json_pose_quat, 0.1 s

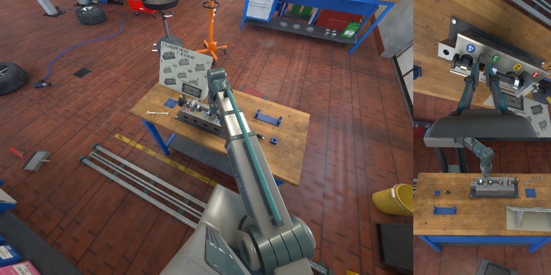R 508 406 160, 0 0 -100, -44 90 0, 12. Base. Head 27 60. Camera 14 200 777, 45 23 -87, 46 -89 0
{"arm": {"position": [0.508, 0.406, 0.160], "rotation": [0.001, -0.227, 0.974, 0.000], "gripper": 0.012}, "base": [0.000, 0.000, 0.000], "head": [0.474, 1.046]}

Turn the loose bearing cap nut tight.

{"arm": {"rotation": [0.001, 0.063, 0.998, -0.001], "gripper": 0.006}, "head": [0.473, 1.046]}
